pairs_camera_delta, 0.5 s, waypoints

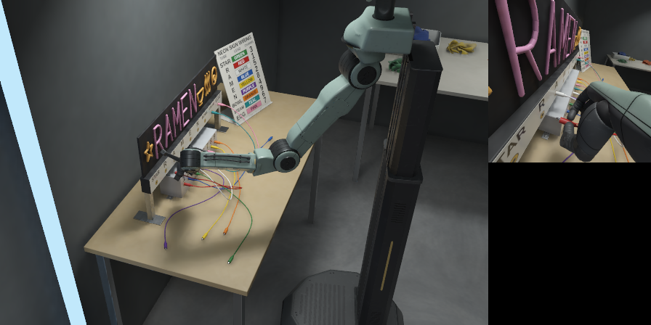R -249 48 2144, -41 60 69, 38 -57 73, 0, tips 23 41 129, 25 65 131, 8 54 78, -14 51 69. Base. Camera 2305, 0 -81 -59

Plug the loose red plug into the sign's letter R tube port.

position x=-18 y=-4 z=+6 rotation rx=-0.2 ry=-1.3 rz=-1.8 thumb thumb_x=+1 thumb_y=+4 thumb_z=-2 index index_x=+1 index_y=-5 index_z=-2 middle middle_x=+0 middle_y=+0 middle_z=+0 ring ring_x=+0 ring_y=+0 ring_z=+0 | base forward=+0 left=+0 turn_left=+0.0
